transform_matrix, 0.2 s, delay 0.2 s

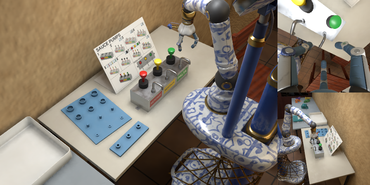R 399 -163 1071, 1 -1 -100, 0 -100 1, 70, tips 0 -43 147, 37 21 146, -37 22 147. Base. Camera -316 1070 2153, 45 -53 -72, -77 -64 -1
matrix: 1.000 0.003 0.008 0.399 0.003 -1.000 -0.010 -0.163 0.008 0.010 -1.000 1.071; gripper: 0.070; thumb: 0.000 -0.043 0.147; index: 0.037 0.021 0.146; middle: -0.037 0.022 0.147
base: 0.000 0.000 0.000

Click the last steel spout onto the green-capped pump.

matrix: 1.000 0.005 0.002 0.398 0.005 -1.000 -0.009 -0.162 0.002 0.009 -1.000 1.076; index: 0.036 0.021 0.147; middle: -0.037 0.022 0.146
